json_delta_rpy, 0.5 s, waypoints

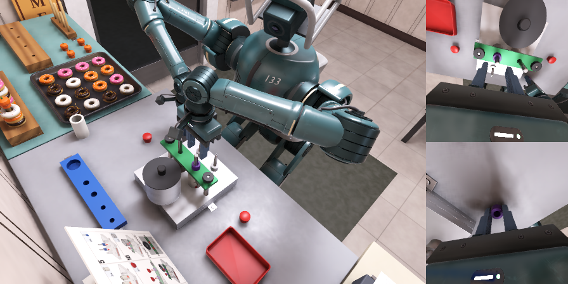R 300 -124 16, 0 0 -100, -49 -87 0, 24. L 419 85 203, 0 0 -100, 3 -100 0, 38. Base. Camera 716 426 771, -46 -45 -76, -76 64 8

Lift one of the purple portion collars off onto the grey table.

{"right": {"position": {"x": 0.1, "y": -0.1, "z": -1.6}, "grip": 0.00}, "left": {"position": {"x": -0.1, "y": 0.2, "z": -70.7}}, "base": {"forward": -0.1, "left": -0.1, "turn_left": 0.0}}
